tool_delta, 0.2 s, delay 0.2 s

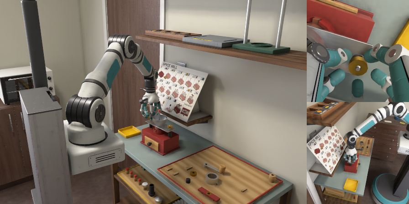R -15 646 1553, 0 100 0, -8 0 100, 39, tips 0 -28 147, 26 -8 146, 16 23 147, -16 22 146, -26 -9 146. Camera 818, 0 34 94, 100 0 0

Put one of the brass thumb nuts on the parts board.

R500500508500500500501t500501500i500500500m500500499r500500500l500500500
